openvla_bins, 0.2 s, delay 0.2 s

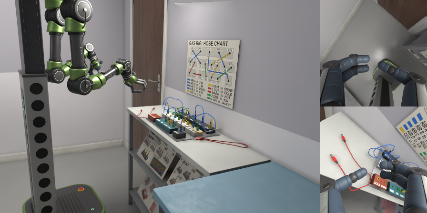R -111 -107 1695, 75 56 35, 64 -46 -62, 25, tips 0 -22 129, 12 20 130, -12 20 130. L -506 -219 1948, -12 83 55, 86 37 -36, 16, tips 0 17 130, 12 -16 131, -12 -16 130. Base. Camera 1334, 3 -97 -24

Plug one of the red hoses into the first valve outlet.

126 128 134 115 103 100 30 128 128 128 128 127 128 128 126 128 128 128 128 128 128 128 33 128 128 128 128 128 128 128 128 128 128 128 128
